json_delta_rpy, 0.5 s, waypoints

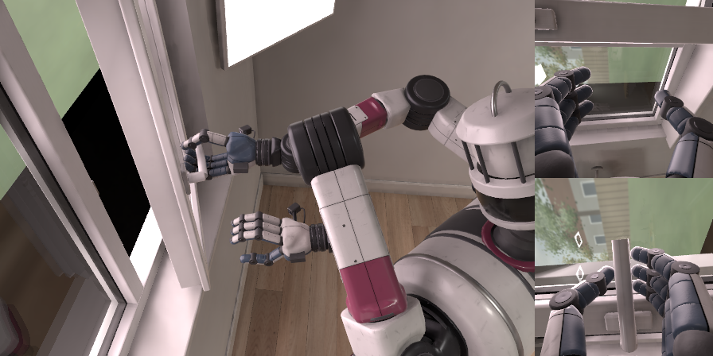R 617 264 1368, 64 77 0, 0 0 -100, 19, tips 0 -20 145, 23 17 147, 0 17 147, -23 17 147. L 426 270 1237, 60 79 -12, -11 -7 -99, 76, tips 0 48 145, 23 -46 147, 0 -46 147, -23 -46 147. Camera -41 527 1986, 57 -40 -72, -61 -79 -4

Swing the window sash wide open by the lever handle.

{"right": {"position": {"x": -1.8, "y": -5.4, "z": 0.1}, "rotation": {"roll": 0.0, "pitch": 0.0, "yaw": 0.5}, "grip": 0.01, "thumb": {"thumb_x": 0.0, "thumb_y": 9.0, "thumb_z": 0.0}, "index": {"index_x": 0.0, "index_y": -9.2, "index_z": 0.1}, "middle": {"middle_x": 0.0, "middle_y": -9.2, "middle_z": 0.1}, "ring": {"ring_x": 0.0, "ring_y": -9.2, "ring_z": 0.1}}, "left": {"position": {"x": 0.0, "y": -0.1, "z": 0.1}, "grip": 0.61, "thumb": {"thumb_x": 0.0, "thumb_y": 0.4, "thumb_z": 0.0}, "index": {"index_x": 0.0, "index_y": 0.4, "index_z": 0.1}, "middle": {"middle_x": 0.0, "middle_y": 0.4, "middle_z": 0.1}, "ring": {"ring_x": 0.0, "ring_y": 0.4, "ring_z": 0.1}}}
